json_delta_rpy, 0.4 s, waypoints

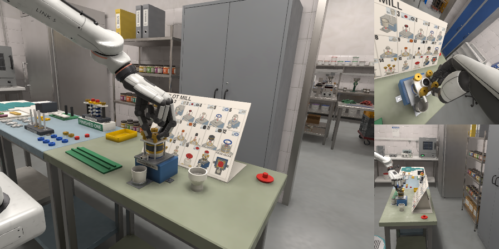R 497 -167 167, 1 0 -100, 62 -79 0, 12, tips 18 50 175, 34 83 177, 8 85 177, -14 59 81, -31 59 74. Base. Camera 3 -631 371, 80 55 -25, 57 -82 5

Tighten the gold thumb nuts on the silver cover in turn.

{"arm": {"position": {"x": 1.2, "y": 0.0, "z": 0.4}, "rotation": {"roll": -0.3, "pitch": 0.3, "yaw": -19.4}, "grip": 0.00, "thumb": {"thumb_x": 7.6, "thumb_y": 36.4, "thumb_z": -16.0}, "index": {"index_x": -4.3, "index_y": -18.9, "index_z": -7.4}, "middle": {"middle_x": -0.4, "middle_y": -16.6, "middle_z": -7.4}, "ring": {"ring_x": -0.6, "ring_y": 1.1, "ring_z": -1.2}, "little": {"little_x": 0.3, "little_y": 0.5, "little_z": -1.0}}, "base": {"forward": 0.0, "left": -0.1, "turn_left": 0.0}}
